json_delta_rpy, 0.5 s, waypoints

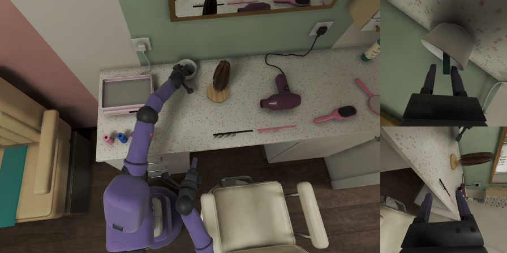R 303 187 137, 27 86 -43, 25 37 89, 47. L 310 696 86, 28 79 -54, -88 -2 -48, 30. Camera 272 21 1018, 4 35 -93, 99 -11 0

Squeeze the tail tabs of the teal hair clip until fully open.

{"right": {"position": {"x": -0.2, "y": -0.9, "z": 0.3}}, "left": {"position": {"x": -30.1, "y": -59.3, "z": 55.1}, "rotation": {"roll": -0.2, "pitch": -0.1, "yaw": 0.0}}}
